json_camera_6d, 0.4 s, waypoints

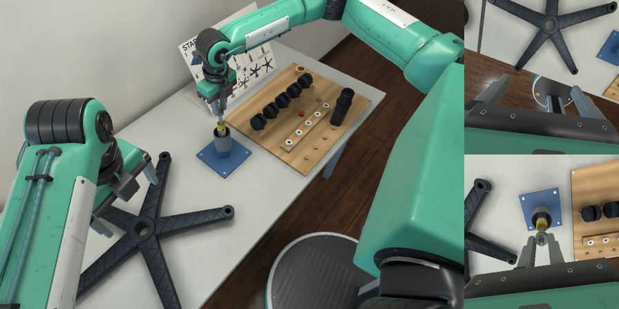R -38 -139 843, 3 58 82, 68 -61 40, 21. L -185 88 504, 4 57 82, 52 -71 47, 110. Base. Camera 843, -3 -57 -82
{"right": {"position": [-0.038, -0.139, 0.843], "rotation": [-0.730, -0.545, 0.412, 0.683, -0.609, 0.403], "gripper": 0.021}, "left": {"position": [-0.185, 0.088, 0.504], "rotation": [-0.852, -0.410, 0.326, 0.522, -0.709, 0.474], "gripper": 0.110}, "base": [0.000, 0.000, 0.000]}

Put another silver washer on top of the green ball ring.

{"right": {"position": [-0.039, -0.140, 0.843], "rotation": [-0.730, -0.545, 0.413, 0.683, -0.609, 0.402], "gripper": 0.036}, "left": {"position": [-0.185, 0.089, 0.504], "rotation": [-0.852, -0.410, 0.326, 0.522, -0.709, 0.474], "gripper": 0.110}, "base": [0.000, 0.000, 0.000]}
